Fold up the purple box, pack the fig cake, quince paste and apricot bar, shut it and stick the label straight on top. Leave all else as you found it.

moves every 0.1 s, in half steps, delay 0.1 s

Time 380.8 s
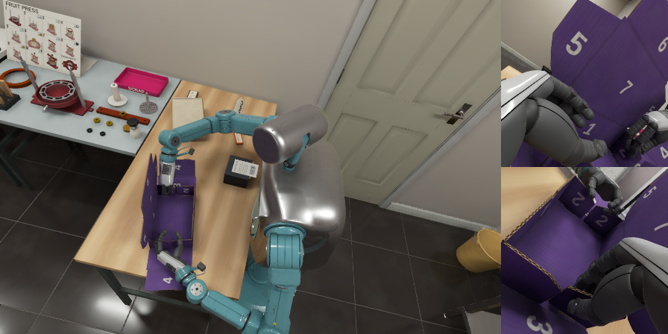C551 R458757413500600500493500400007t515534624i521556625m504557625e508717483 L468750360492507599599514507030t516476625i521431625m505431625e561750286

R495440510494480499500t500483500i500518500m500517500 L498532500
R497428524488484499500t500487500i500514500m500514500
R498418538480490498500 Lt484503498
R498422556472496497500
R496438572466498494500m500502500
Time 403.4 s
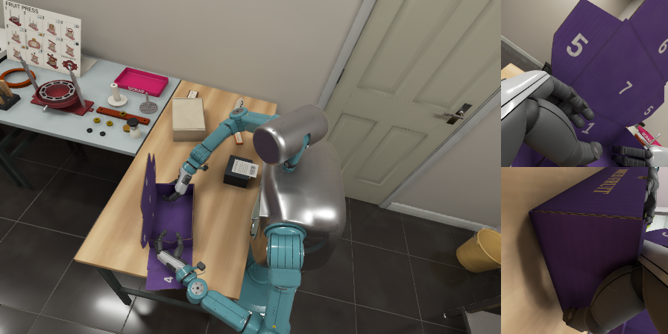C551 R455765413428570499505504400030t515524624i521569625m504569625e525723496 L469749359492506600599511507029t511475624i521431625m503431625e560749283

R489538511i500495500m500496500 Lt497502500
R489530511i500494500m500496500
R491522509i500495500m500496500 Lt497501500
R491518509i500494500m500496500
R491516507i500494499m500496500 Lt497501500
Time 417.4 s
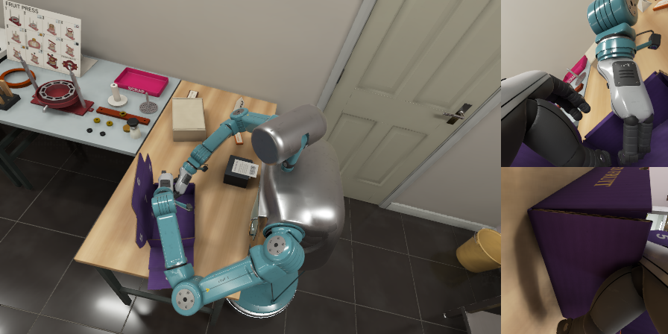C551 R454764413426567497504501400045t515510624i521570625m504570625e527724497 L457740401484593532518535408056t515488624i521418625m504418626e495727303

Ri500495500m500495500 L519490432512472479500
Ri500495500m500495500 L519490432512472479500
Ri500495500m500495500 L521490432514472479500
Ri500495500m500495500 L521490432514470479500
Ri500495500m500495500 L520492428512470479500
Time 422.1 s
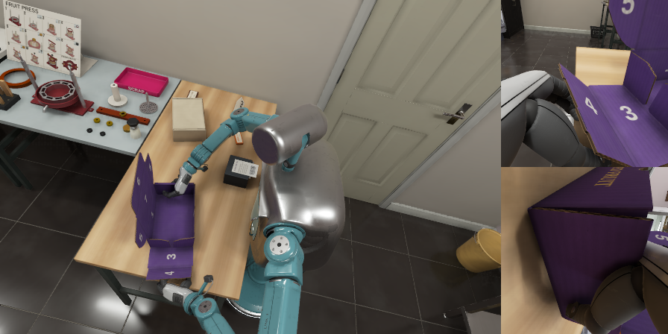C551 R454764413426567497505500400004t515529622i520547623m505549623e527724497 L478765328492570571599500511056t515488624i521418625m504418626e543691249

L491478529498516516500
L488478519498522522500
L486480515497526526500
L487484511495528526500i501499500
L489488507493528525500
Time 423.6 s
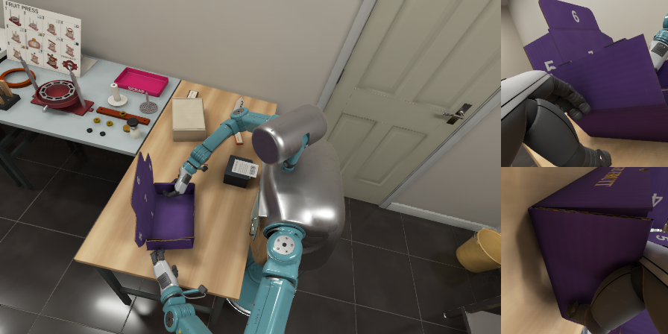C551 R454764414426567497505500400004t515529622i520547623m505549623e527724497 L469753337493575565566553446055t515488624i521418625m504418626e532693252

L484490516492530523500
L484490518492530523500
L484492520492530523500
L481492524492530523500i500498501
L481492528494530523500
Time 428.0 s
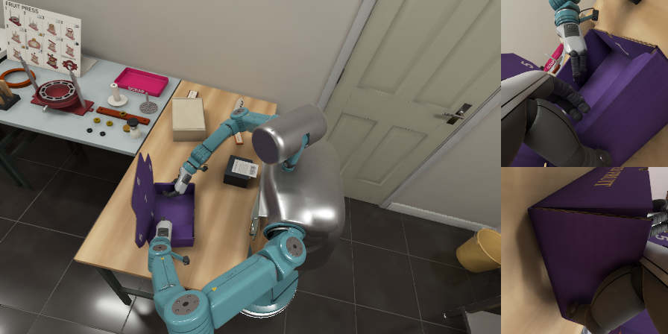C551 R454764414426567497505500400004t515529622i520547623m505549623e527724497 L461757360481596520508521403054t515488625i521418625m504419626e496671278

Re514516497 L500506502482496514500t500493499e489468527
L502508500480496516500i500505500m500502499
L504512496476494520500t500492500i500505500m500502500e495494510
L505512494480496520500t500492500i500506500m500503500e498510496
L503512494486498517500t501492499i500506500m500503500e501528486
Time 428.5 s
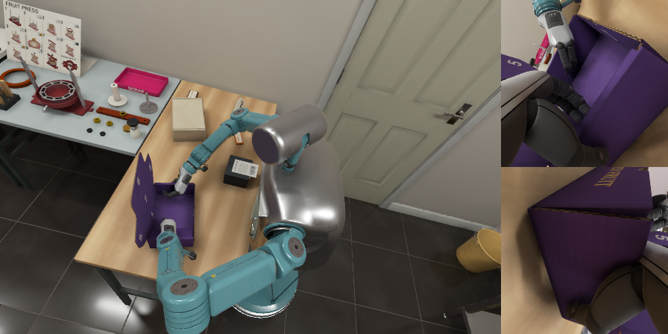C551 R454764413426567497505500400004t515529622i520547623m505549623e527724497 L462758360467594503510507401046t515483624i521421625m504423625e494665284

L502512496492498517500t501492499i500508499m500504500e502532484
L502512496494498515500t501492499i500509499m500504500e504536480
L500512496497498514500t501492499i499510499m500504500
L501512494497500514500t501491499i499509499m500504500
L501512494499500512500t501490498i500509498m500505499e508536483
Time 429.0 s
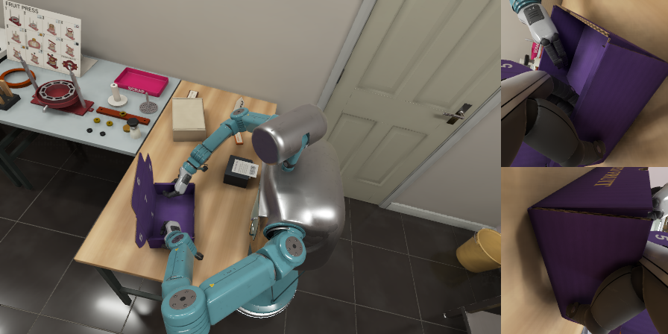C551 R454764413426567497505500400004t515529622i520547623m505549623e527724497 L462760358454588495512500401032t515475624i521428625m504428625e495673280

L499512494499500510500t501489498i500509498m500505499e510538481
L501512494499500510500t501489497i500509498m500505499e510534483
L500510496499500508500t501490497i500508498m500504499e510530485
L499510494501500506500t502489497i500511498m500504499e512528485
L499512494501502506500t502488497i500512497m500504499e512526485
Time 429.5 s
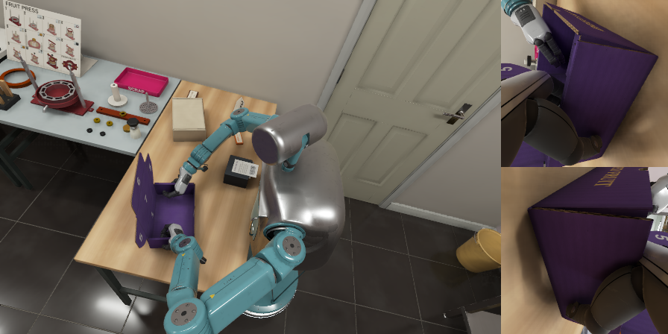C551 R454764413426567497505500400004t515529622i520547623m505549623e527724497 L463762357445583494512500401020t515468623i521433624m504434624e497682275

L499514494499502506500t502488497i499513497m500505499e511526487
L499514492500500504500t502487496e511526489
L499514492500500504500t502486496i500514496e511524487
L499514492500500504500t503486496i500515496m500506498e511522489
L499514494500500502500t503486495i500516495m500507497e509518491
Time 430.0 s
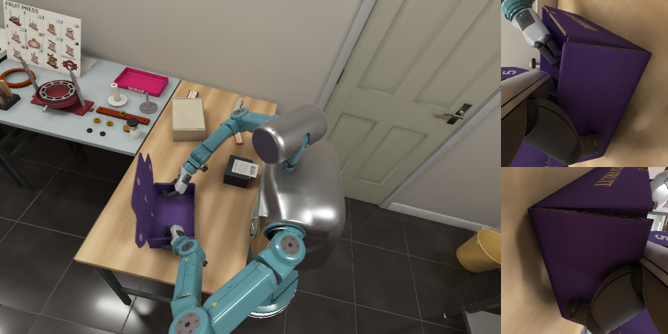C551 R454764413426567497505500400004t515529622i520547623m505549623e527724497 L463762356440580496510503401019t514467622i520432625m504434625e500687272

L497514494500500500500e504510496
Lt503484495i500517495m501507497
hold
L498512496t504482494i500517495m500508498
Lt504481493i500516495m500508498
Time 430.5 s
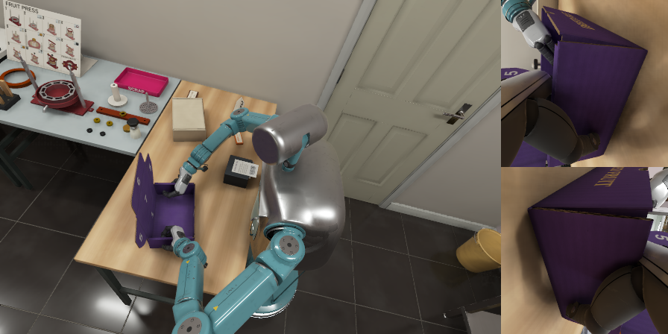C551 R454764413426567497505500400004t515529622i520547623m505549623e527724497 L463762356438579497509503401012t514464622i521437623m504437623e502689270

Lt504481493i500515495m500508498
Lt504480492i499515495m500507498
Lt504478491i499516494m500508497
Lt505477490i499515494m500508497
Lt506476490i500516494m501509497
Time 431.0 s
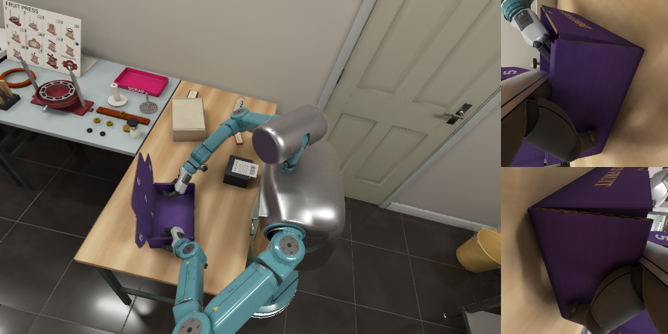C551 R454764413426567497505500400004t515529622i520547623m505549623e527724497 L463763355438579496510503401004t514461622i520443623m504442623e502689270

Lt506475489i499517493m501509496
Lt506474488m501510496
L496508502t506473487i499518492
L496504500
L494502499t507471486i501519491m500510495
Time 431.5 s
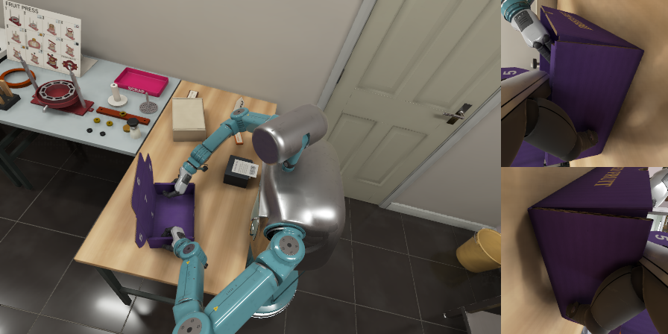C551 R454764413426567497505500400004t515529622i520547623m505549623e527724497 L463763355438579496510503401003t513461622i519443623m504443623e502689270

L496502500
L494500499500502500500
L494498499
hold
hold
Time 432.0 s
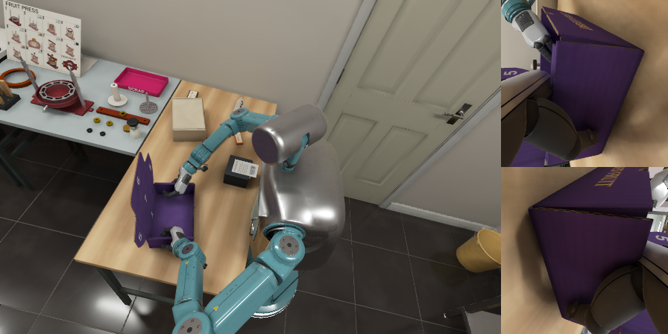C551 R454764414426567497504500400004t515529622i520547623m505549623e527724497 L463762355439579497508503400003t513461622i516443623m503443624e502689270

R500522502t503524492i499484491 L496504500498498502500i503520491m502511494
R500520502t501511497i500493496m500497498 L494508499498498504500t506478490i503516493m501509495
R500516502t500499500i500501500m500501500 L494514501495496506500t504483493i501512495m501508496
R500512502 L496522502493494507500t502487495i498509496m500506497
R498506502500500504500t500499500i500502500m500502500 L496528502493494509500t503489496i501508497m500505497
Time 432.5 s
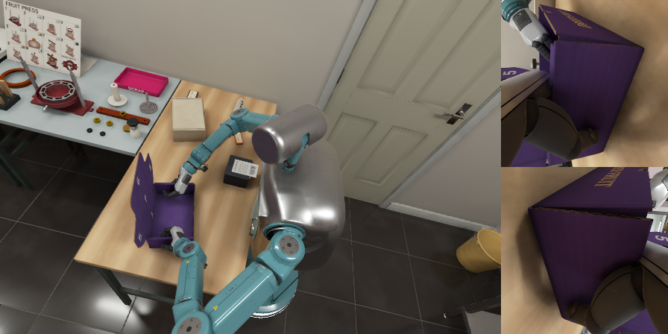C551 R454764413426567497504501400006t515528623i521548623m505549623e527724497 L462763355436577495510501400004t515461622i520443624m504443623e501690271

R498498504500498502500t500499500i500502500m500502500 L496534500493494509500t503490497i501506498m500504498
R499484506500496496500t500497500i500504500m500504500 L496534498491494509500t503488496i500504499m500501500
R501470510501494488500t500492501i500518502m500516502 L496538498491496507500t503489496m500500501
R501456510502492478500i500521501m499516502 L496536496493498507500t503489497i500503500
R505446507499492470500t500498501i500515501 L497532494
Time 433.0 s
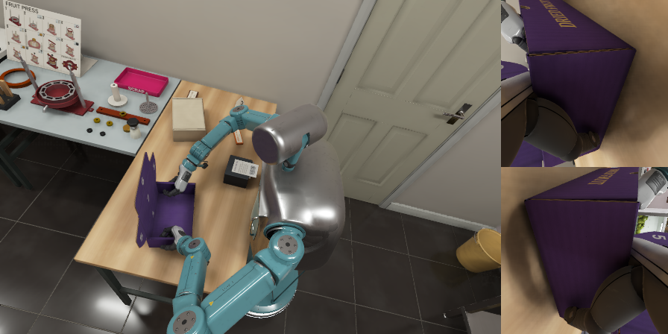C551 R454761415429571496507501400018t515523623i521556624m505556623e525720499 L461765356432572487515496401005t513464623i521444623m504443623e498694275

R508434501498494466500t500502501i500505501m499505501 Lt503490497i500503499
R511428495498496466500t500505501
R508434477497494468500m500501500 Li500502499
R507450454493494469500m500501500 Lt503491497
R501472430491494473500
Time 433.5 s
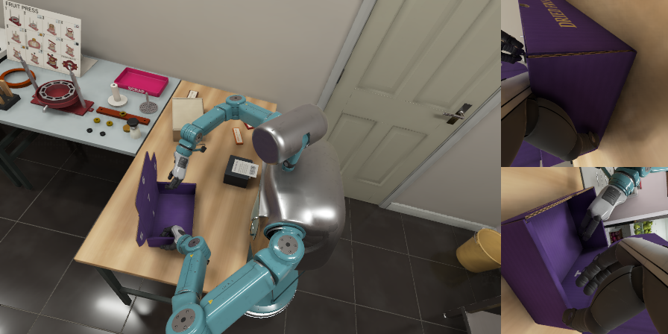C551 R458745414452587491512497401031t515523624i521570626m504568625e517708498 L461765356433573486515495401006t513464623i521444624m504443624e498693275

R496488409488496479500
R495496397486496480500e447510430
R495498395486496482500e453510429
R495498395486494482500e458512423
R495502397486494482500
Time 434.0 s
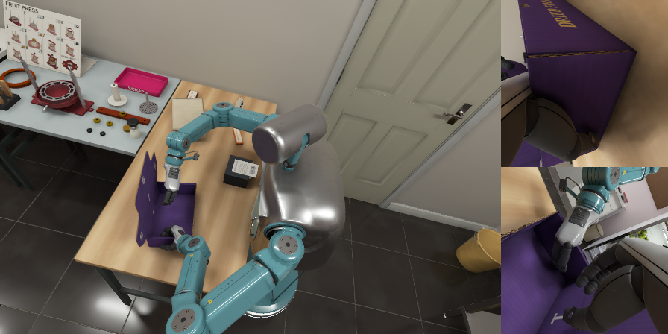C551 R459740390471594480514483402030t515524625i521570626m504569625e503709482 L461765356433573486515495401006t513464623i521444624m504443624e497693275

R495510399488496485500
R494518405488496485500
R494520427491498489500
R493516451493498493500
R495510475
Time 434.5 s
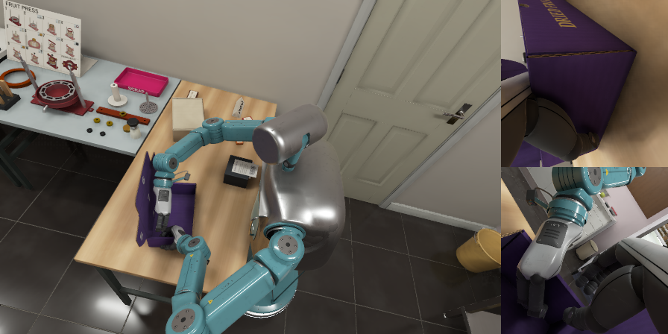C551 R459743365486594469515471405030t515524625i521570626m504569625e496714462 L461765356433573486515495401006t513464623i521444624m504443624e497693275

hold
hold
hold
hold
R496508500500502500500
R496514500500504500500
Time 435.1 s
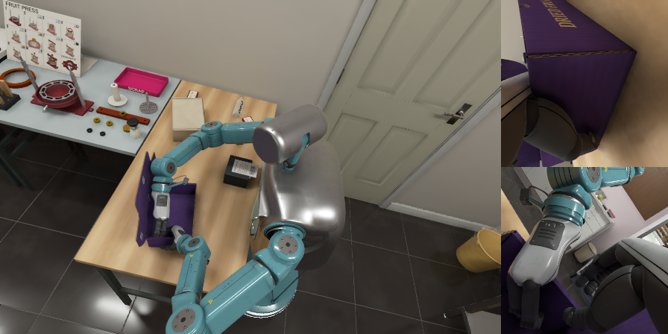C551 R459744362487594467515469406030t515524625i521570626m504569625e496715459 L461765356433573486515495401006t513464623i521444624m504443624e498693275

R494520501500506498500
R494524501500506498500
R494524499
R496522500500502500500
R496518498
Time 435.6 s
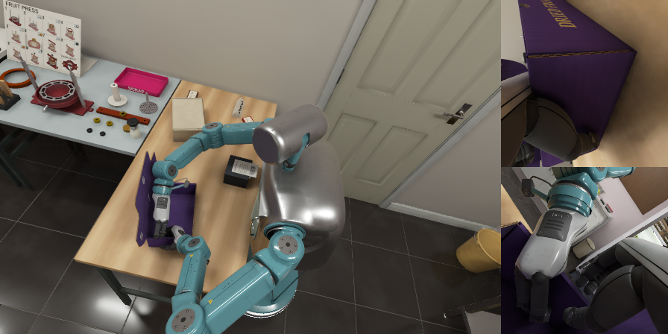C551 R458748362486594468511469406030t515524625i521570626m504569625e497717459 L461765356433573486515495401006t513464623i521444624m504443624e498693275

R498514500
R498514500 L497528494
R496512500i501499500 L497526494
R496508500 L496520496
R498504502 L496514500
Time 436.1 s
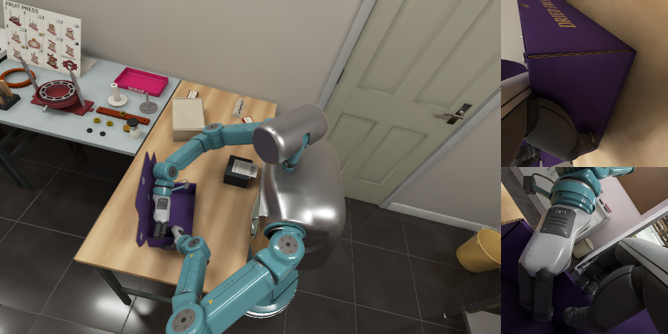C551 R458750362486593467511468406030t515524625i521570626m504569625e498718459 L461765356433573486515495401006t513464623i521443624m504443624e498693275

R497502510502502500500i501498500e499492512 L495512510499502510500m500501500
R498500520502504500500 L494510517499506510500
R497502530502506500500 L493510527499508508500
R496502536502508500500 L492510535499508508500
R496502538500510500500i499499499 L494510538499508506500e478510534
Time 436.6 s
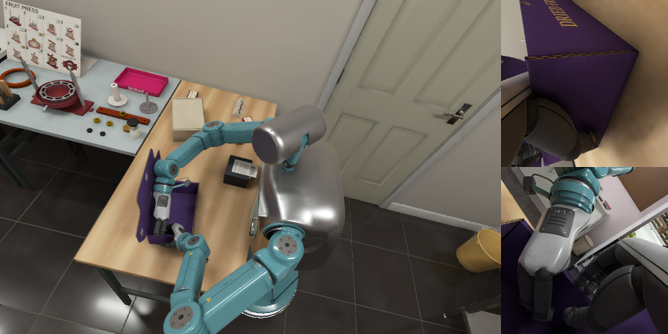C551 R458749366485594468509469405030t515524625i522569626m504569625e498717463 L461765360431572488512495401006t514464623i521443624m504442624e496694277

R496502538500510500500 L494510538499508506500e478508534
R496502540500508498500 L494510538499510506500
R496502540500508498500 L494510538499510506500
R498502540500508500500i500500501 L494510540499508506500t501492498
R498502540500508500500 L496510540499508506500m500502499
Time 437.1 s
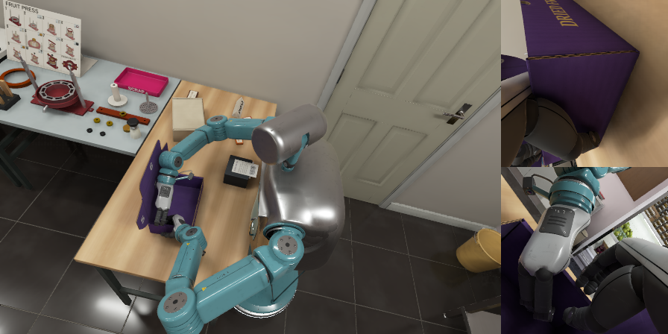C551 R457749376483594470500469405030t515524625i521569625m504569625e502717472 L459765370430571494503496400006t514463623i521443624m504442624e491693285

R496502538500510500500 L496510538499508506500
R496502536500508500500 L496510536499508506500
R497502530500506500500 L497512530499506506500
R498504520500504500500i500501499 L496512522499504506500
R499504510
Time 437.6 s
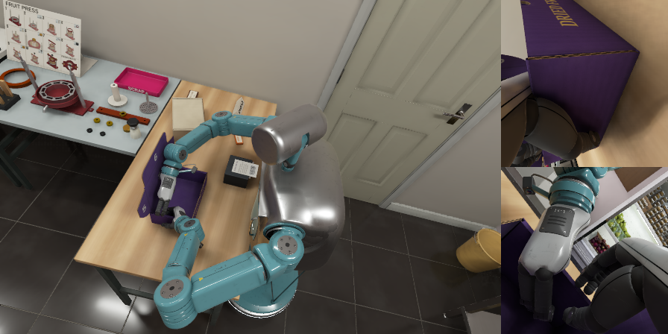C551 R456749386480594471494469405030t515524625i521569626m504569625e506717480 L458765379430571499497496400006t514463623i521443624m504441624e487694292

L498510504
L498510502499500506500
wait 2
Lt500492498m501503499
Ri501500501
R500500500
R502502500 Lt500492497
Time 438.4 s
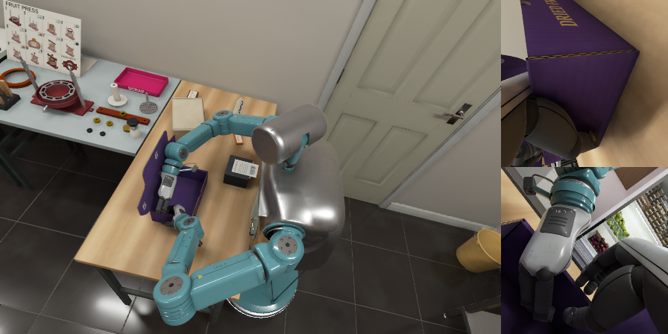C551 R456749387480593471493469405030t515524625i521569625m504569625e507717481 L458765381430571500495496400006t514463623i521443624m505442624e486693293

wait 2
Ri499500500
Ri499499500
L500512500t501483493i499509496m500506497e504522496
Lt503471486i499517492m500510495e514546485
Lt504469484i499518491m500511494e525568476
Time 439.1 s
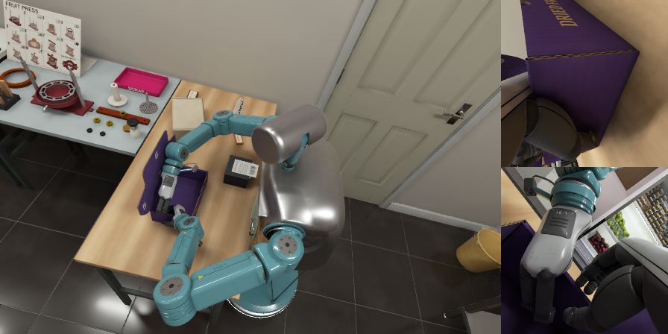C551 R457749387480593471493469405030t515524625i521569626m504569625e507717481 L458765381430571500495496400005t514463623i521444624m505442624e487694293

Lt504468483i498519491m500512494e531578475
Le535578477
Li494517492e536576482
Le540576486
Le541574490
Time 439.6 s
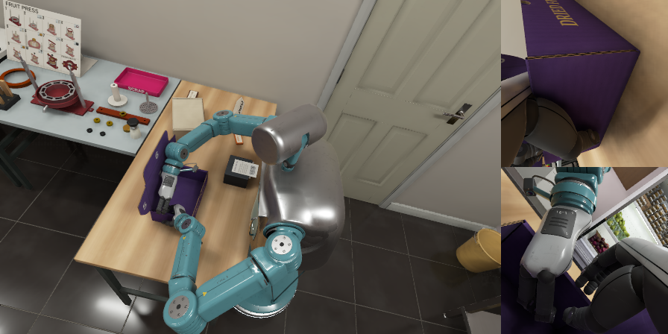C551 R457749387480593471493469405030t515524625i521569626m504569625e507717481 L458765381430571500495496400003t514462623i528445623m504443624e493709287

Ri501500499 Le543572494
Le544572499
Lt505467483i492518491e548572505
R500496502500502498500t500495500i500505500m500505500 L498512496t502481492i493512495m500507497e542560506
R502484504500504498500t500490500i500512500m500511500 L498510496t501498500i502502500m500501500e528534505
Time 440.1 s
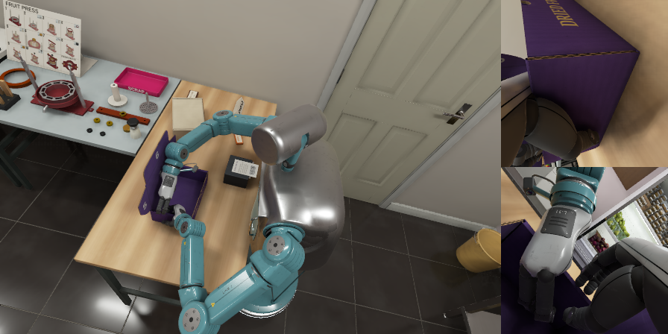C551 R457749387480594471493469405030t515524625i522570625m504569625e507717481 L458765381430571500496496400004t514462623i521444624m504443624e503726287

R507472511500508498500t500485500i500517500m500515500 L498508498t501501500i507500500m500499500e514516501
R518462522502514496500t500485500i500515500m500515500 L498506498t500501500i504499500m500498500e508508501
R530462535505522492500 L498504498500502504500t500501499i502498499m500498499
R541464549507530489500 L496500500500504502500t500502499i502498499m500498499
R546472555508534485500 L494492499502510498500t500510501i500491501m500492501
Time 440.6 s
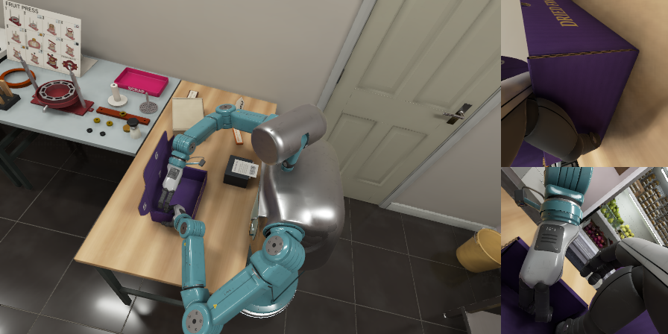C551 R462741393480595476479472406067t515506625i522589625m504588625e509713487 L458765381430571500495495400009t514465623i528442624m504440624e505729287

R544478555508534483500e531472546 L494478501505516492500t501515501i497486501m500488501
R539486552508536483500e528474539 L496460502504516484500t501514501i495489501m500491501
R535490550508536485500 L502442502503512474500t501506501i496494501m500495501
R531492548506536485500 L510430501499506468500t500500501i496498501
R529492547506536485500 L517424496496502463500t500498500i497500500
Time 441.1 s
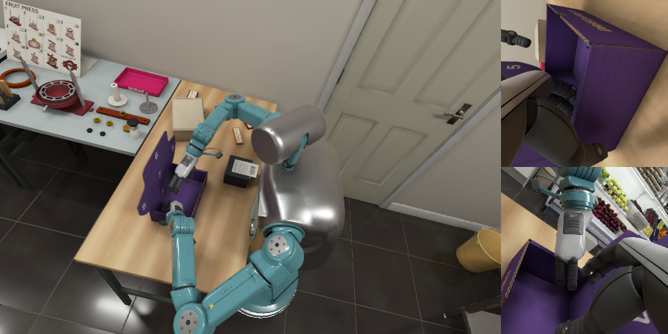C551 R473736407488598488447483417069t515505625i522589625m504589625e517707499 L458755381441580509484499401037t515480624i524428625m504429625e500719284

R526494541507530487500 L522426486494500461500
R519496530505520490500 L521434472494500461500i499500500
R510498517503512494500 L520448464494500465500
L518464464497500474500
L511480473498500482500
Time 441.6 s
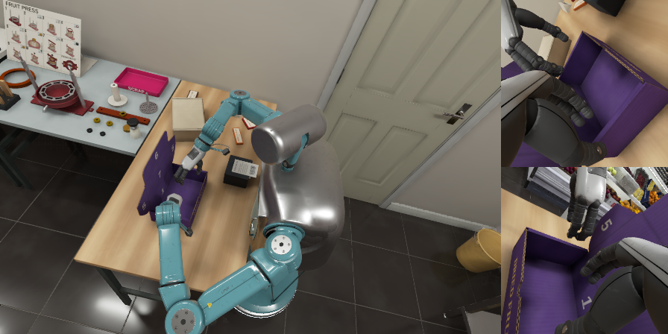C551 R478735416494600493430491429069t515505625i522589625m504589625e521704503 L464739375469595505483500401035t515478624i522428625m504428625e494705283

L505492486
hold
hold
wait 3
R502500500
hold
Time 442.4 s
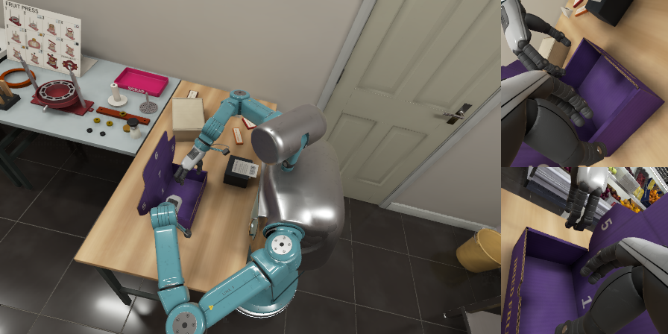C551 R478735416494600493430491429069t515505625i522589625m504589625e521704503 L466737372475597505483500401035t515478624i522428625m504428625e495703281

hold
hold
B500497500
B498489500
R500500502 B496476500
B495463500
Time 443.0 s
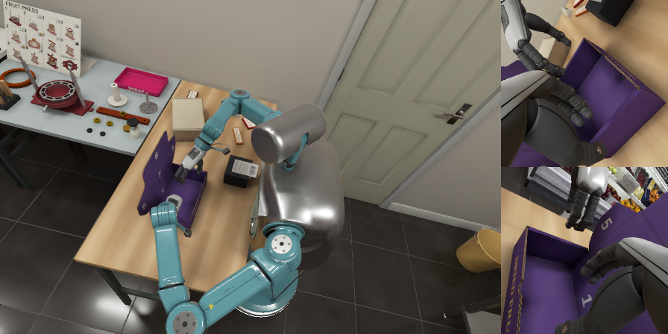C551 R478735417494600494430491429069t515505625i522589625m504589625e522704505 L466737374475597505483500401035t515478624i522428625m504428625e495703283

B494452499
L500500502 B492444499
B491440500
B492439500
B492441499
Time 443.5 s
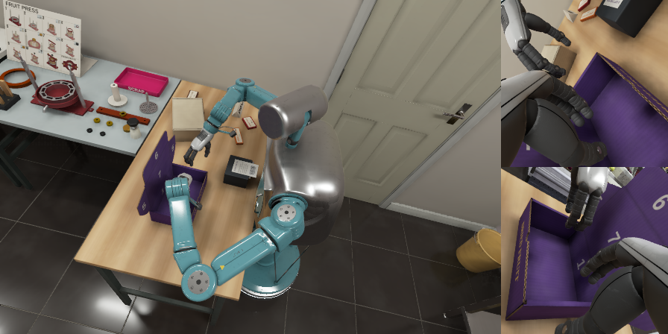C551 R484735444494600493430491429069t515505625i522589625m504589625e528704531 L472737400475597505483500401035t515478624i522428625m504428625e501703309

B493447499
B494456500
B495466500
B497478500
hold
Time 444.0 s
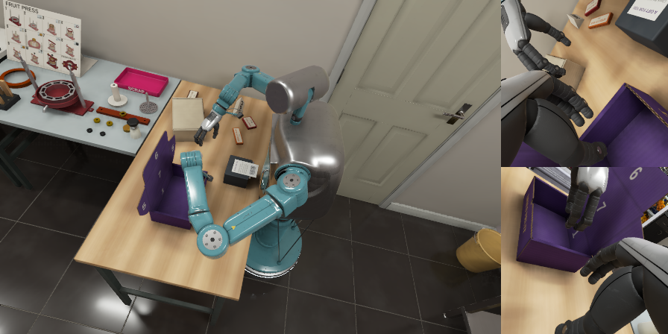C551 R490735471494600493430491429069t515505625i522589625m504589625e534704558 L478737428475597504483500402035t515478624i522428625m504428625e507703336

hold
hold
hold
hold
hold
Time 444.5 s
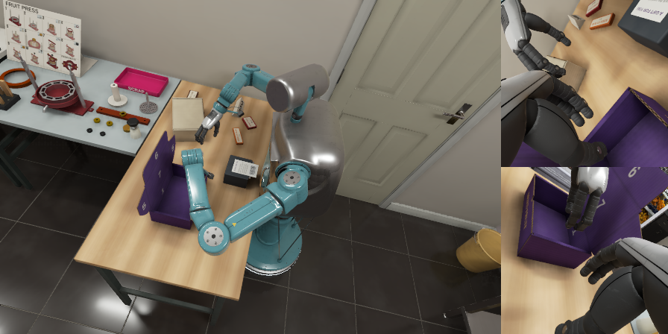C551 R491735473494600493430491429069t515505625i522589625m504589625e534704560 L478737429475597505483500402035t515478624i522428625m504428625e507703338

hold
R496502518500504500500t500494500i499505500m500506500
R490504537500508500500t500490500i499510500m500510500
R481506564500514498500
R475508586500520498500
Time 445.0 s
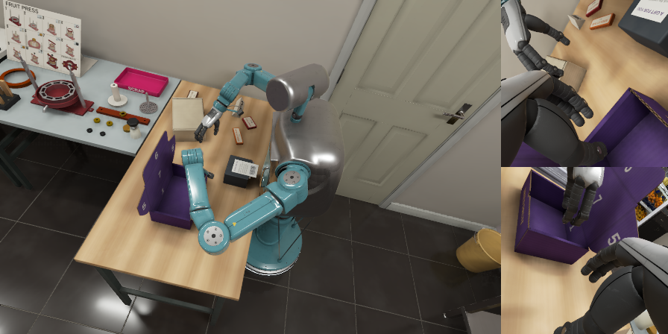C551 R490735476494600494428491431079t515500625i521594625m504594625e537703562 L478737429475597505483500402035t515478624i522428625m504428625e507703338

R471510600500524498500
R471508602500524498500
R471506602502524498500
R469504603502524498500
R469502603502524496500
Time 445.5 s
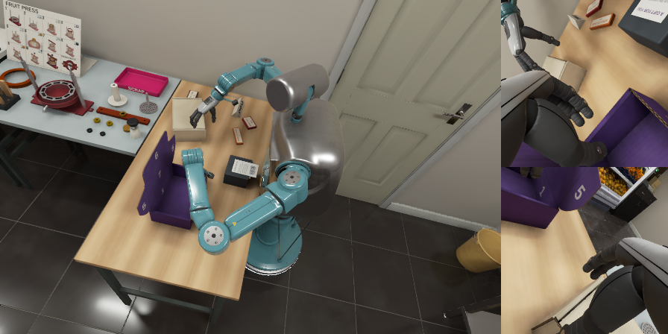C551 R482737501495600495415493447089t515495625i521599625m504598625e553698571 L478737429475597505483500402035t515478624i522428625m504428625e507703338

R471502604502524496500
R471500604500524498500
R469500603500524498500
R469500601502522498500
R471500602502522498500
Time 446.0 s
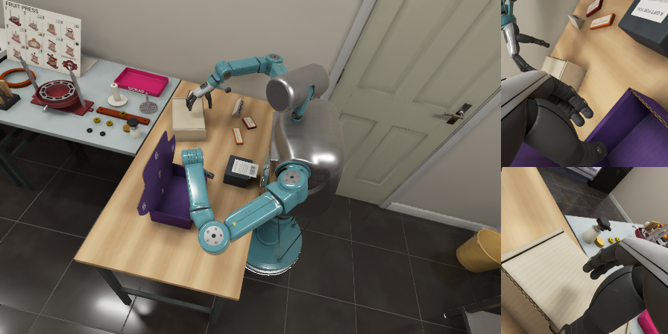C551 R475738529497600496406496467089t515495625i521599625m504598625e562694574 L478737429475597505483500402035t515478624i522428625m504428625e507703338

R471502604502524498500
R471504604502524498500
R469512599502524498500e494496499
R472522598502524498500
R472534596502524498500
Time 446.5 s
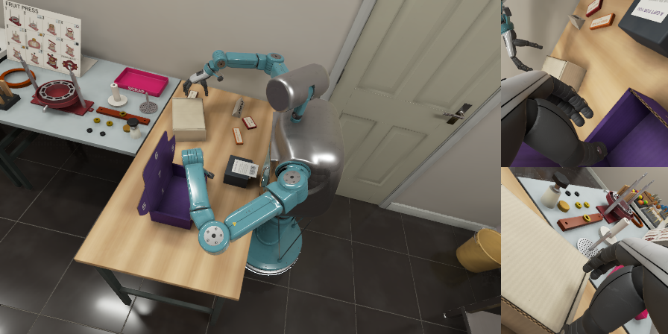C551 R467739556498600498401498487089t515495625i521599625m504598625e562693575 L478737429475597505483500402035t515478624i522428625m504428625e507703338

R472544592502524498500
R473548588502524498500
R475550582502522500500
R481554562502516500500
R488556541502510500500
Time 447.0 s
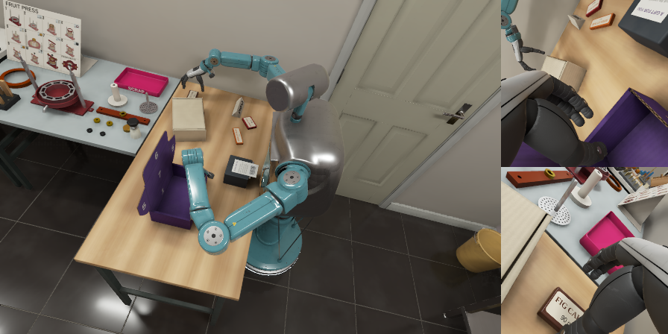C551 R460750580500600499400500508089t515495625i521599625m504598625e556697572 L478737429475597505483500402035t515478624i522428625m504428625e507703338

R494546517
R498534504
R500516500
R500506500
hold
